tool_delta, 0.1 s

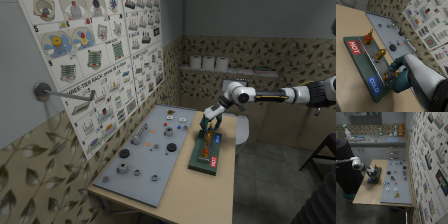R 198 551 672, 0 100 1, -98 0 -18, 33, tips 15 23 125, 23 70 126, 6 70 126, -10 40 66, -22 39 59. Base. Camera 638, -2 55 84, 100 3 0

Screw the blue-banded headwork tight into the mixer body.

R499500500500501461501t499500500i500500500m500500500r500500500l500500500 B500500500
